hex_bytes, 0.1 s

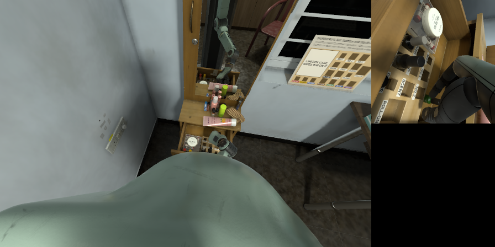R 234 935 424, 51 78 35, -74 19 64, 11, tips 20 35 149, 21 78 151, 8 53 89, -14 48 80. Base. Camera 1005, 0 86 51, 100 0 0

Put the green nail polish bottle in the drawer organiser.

7CF8268397257A76EBE78800800800800800800800800800800800800800800800
